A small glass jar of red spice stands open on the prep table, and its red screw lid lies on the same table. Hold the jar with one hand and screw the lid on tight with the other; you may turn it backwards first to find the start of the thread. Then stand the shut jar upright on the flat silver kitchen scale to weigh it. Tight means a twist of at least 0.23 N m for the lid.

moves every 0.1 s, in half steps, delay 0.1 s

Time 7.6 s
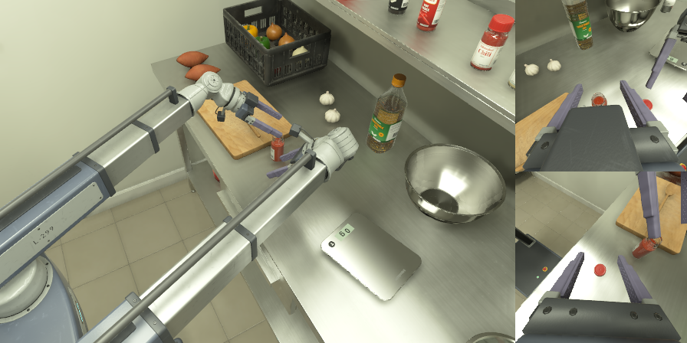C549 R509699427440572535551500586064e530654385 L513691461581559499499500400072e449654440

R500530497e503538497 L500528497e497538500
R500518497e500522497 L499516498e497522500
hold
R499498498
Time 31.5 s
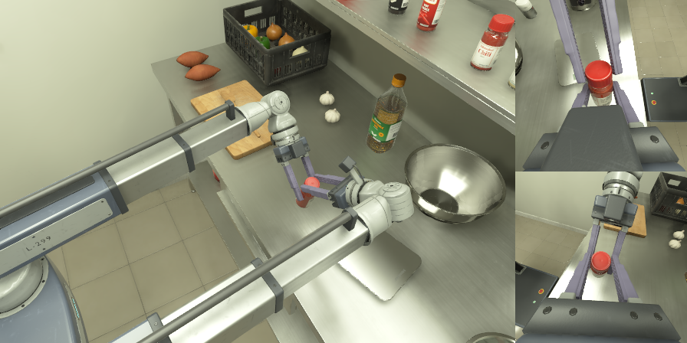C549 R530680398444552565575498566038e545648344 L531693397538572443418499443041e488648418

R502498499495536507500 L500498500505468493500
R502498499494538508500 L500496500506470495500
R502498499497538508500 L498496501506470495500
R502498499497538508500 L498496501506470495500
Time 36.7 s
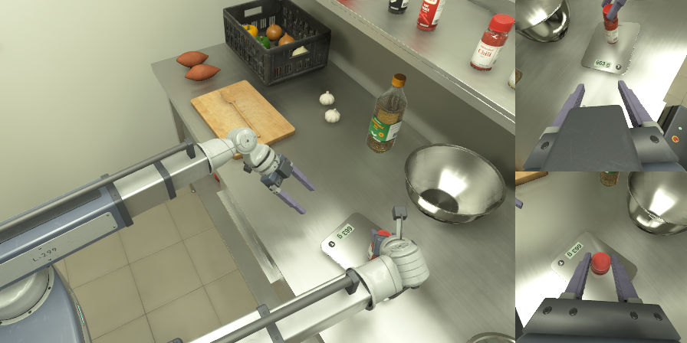C549 R575699372513571569598500481038e544655317 L531700398568571482462513408064e468655394

hold
R500500500500500500534
hold
hold
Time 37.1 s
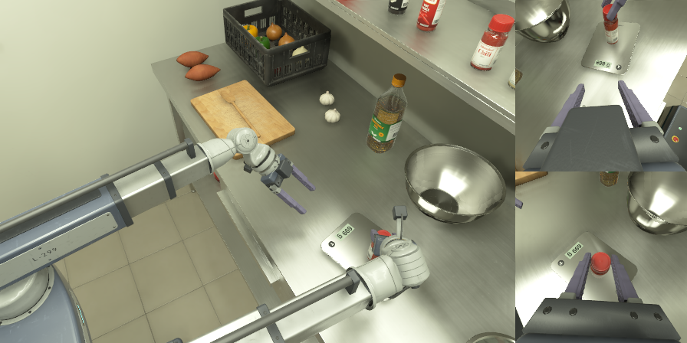C549 R575699372513571569598500481038e544655318 L531699398568571482462513408064e468655394

hold
hold
hold
hold
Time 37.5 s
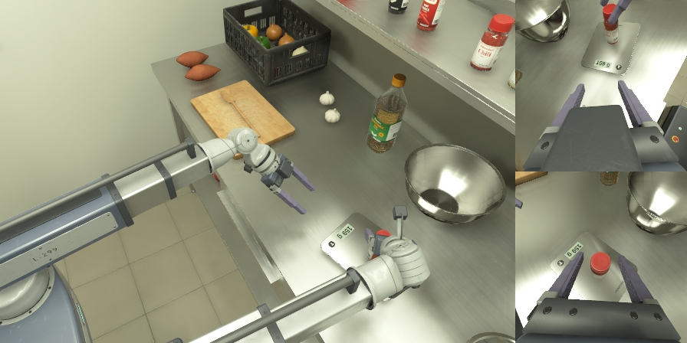C549 R575700372513571569598500481071e544655318 L531700398568571482462513408064e468655394

hold
R498496494
R493488474506500498500
R489478451511500498500
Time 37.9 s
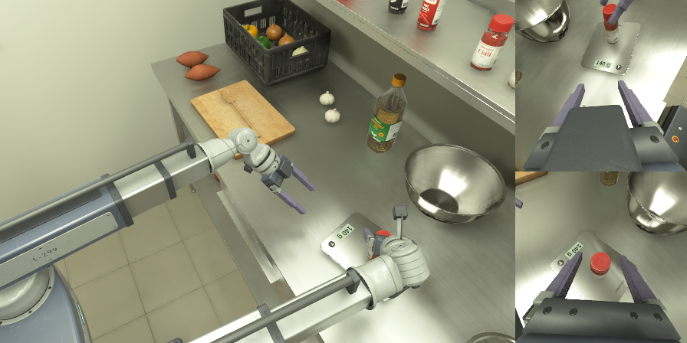C549 R574699371513571570598500481072e543655315 L531700398568571482462513408064e468655394

R484468424519500497500
R482462412520500496500
R483466425517500496500
R488476449513500497500
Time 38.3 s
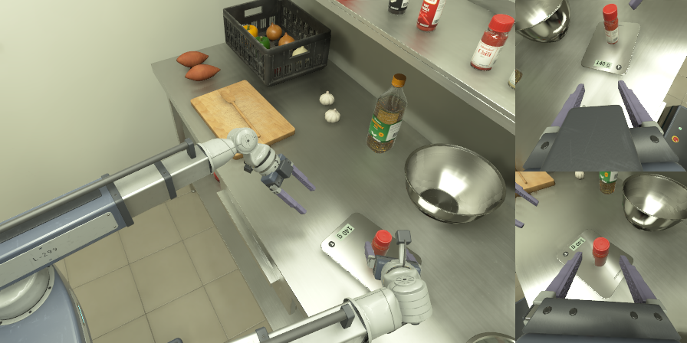C549 R572694358515562577598500481072e539655301 L531700398568571482462513408064e468655394

R495486475
hold
hold
hold
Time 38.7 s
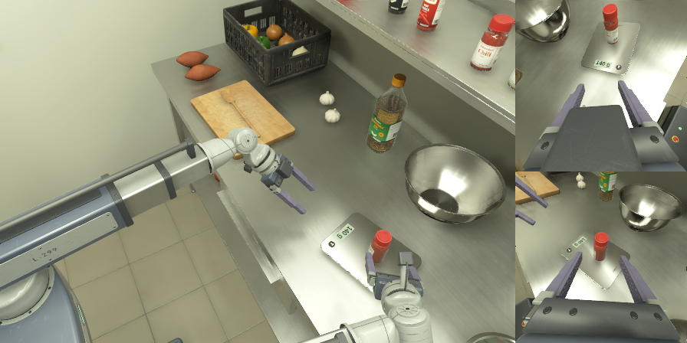C549 R571691351516557580598500481072e537655293 L531700398568571482462513408064e468655394

hold
hold
hold
hold
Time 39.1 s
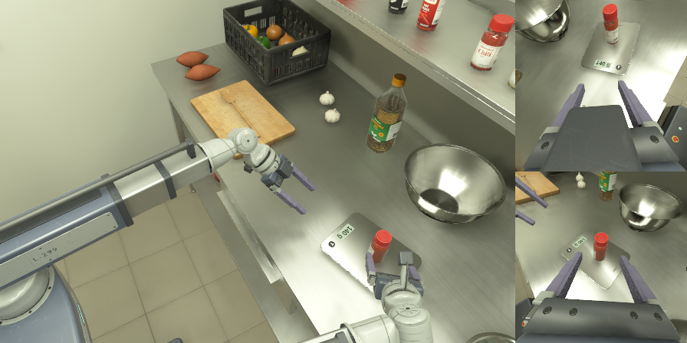C549 R571691351516557580598500481072e537655293 L531700398568571482462513408064e468655394

hold
hold
hold
hold
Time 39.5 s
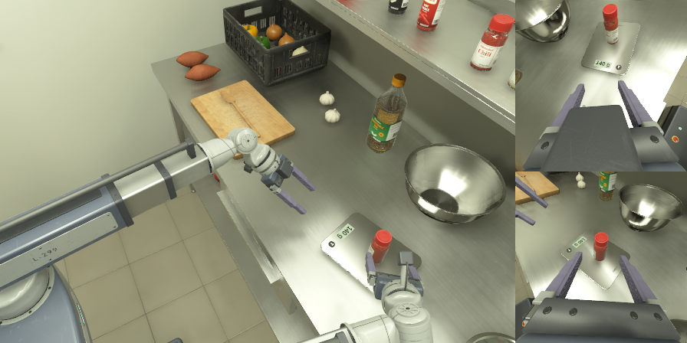C549 R571691351516557580598500481072e537655293 L531700398568571482462513408064e468655394

done
